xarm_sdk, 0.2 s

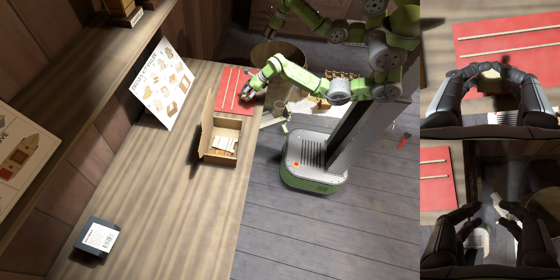R 539 -247 150, 34 0 -94, 0 -100 0, 32, tips 18 -24 146, 18 24 147, -18 24 146, -18 -24 147. L 580 163 79, 50 -5 -86, -10 -100 0, 0, tips 19 10 142, 18 -5 141, -18 -30 146, -18 30 146. Base. Camera 486 1098 996, 17 -54 -83, -96 -27 -3
right.set_servo_cartesian([538.9, -246.7, 150.2, 180.0, -20.0, 0.0])
right.set_gripper_position(213)
right.move_thumb(18.5, -23.7, 146.4)
right.move_index(18.4, 23.9, 146.7)
right.move_middle(-18.4, 24.3, 146.4)
right.move_ring(-18.4, -23.8, 146.5)
left.set_servo_cartesian([580.2, 162.6, 78.8, 180.0, -30.2, -5.6])
left.set_gripper_position(0)
left.move_thumb(18.8, 9.7, 142.1)
left.move_index(18.4, -5.0, 140.7)
left.move_middle(-18.4, -30.4, 146.3)
left.move_ring(-18.4, 29.8, 146.1)
base.move(0.0, 0.0, 0.0)

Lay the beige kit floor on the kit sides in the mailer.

right.set_servo_cartesian([538.8, -246.8, 150.2, 179.9, -20.0, 0.1])
right.move_thumb(18.5, -23.8, 146.4)
right.move_index(18.4, 24.0, 146.7)
right.move_middle(-18.4, 24.0, 146.4)
right.move_ring(-18.4, -24.5, 146.5)
left.set_servo_cartesian([579.4, 169.3, 111.0, 180.0, -30.2, -5.6])
left.move_thumb(18.8, 9.1, 141.8)
left.move_index(18.4, -4.4, 140.5)
left.move_middle(-18.4, -8.4, 140.6)
left.move_ring(-18.4, 9.0, 140.6)
